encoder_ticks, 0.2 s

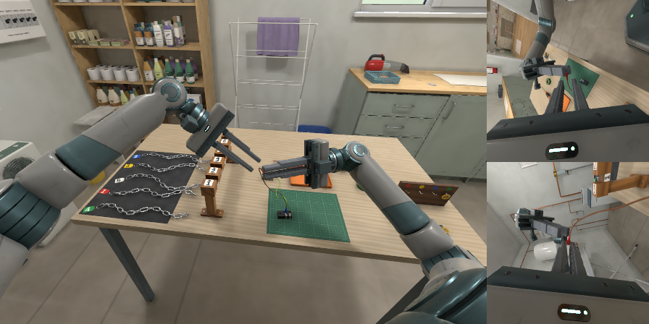R joints 4 50 12 109 136 -72 -133, 492 -305 270, 21 98 1, -33 8 -94, 9. L joints 82 -4 -68 71 110 -76 68, 533 -281 282, -39 -63 -67, -8 75 -66, 20. Torso joints 695. Camera 132 -44 634, 71 -37 -60, -47 -88 0
2097,2618,2186,3292,3591,1231,533,9,2977,2002,1278,2857,3298,1180,2825,20,695

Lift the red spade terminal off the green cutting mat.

2098,2618,2185,3292,3591,1231,533,0,2971,1998,1275,2860,3292,1187,2828,20,695
